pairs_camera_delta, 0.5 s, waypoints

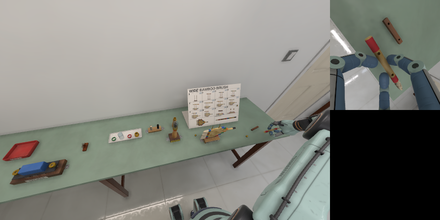R 728 139 753, -7 33 94, 69 -67 29, 20, tips 0 -22 133, 10 6 148, -19 9 133. Base. Camera 698, 0 -72 -70

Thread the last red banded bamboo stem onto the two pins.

position x=-60 y=-55 z=-51 rotation rx=-5.9 ry=-3.2 rz=-26.3 grip=-14 thumb thumb_x=+0 thumb_y=+0 thumb_z=+0 index index_x=-8 index_y=-5 index_z=-4 middle middle_x=+1 middle_y=+1 middle_z=+0 | base forward=+0 left=-1 turn_left=+0.0
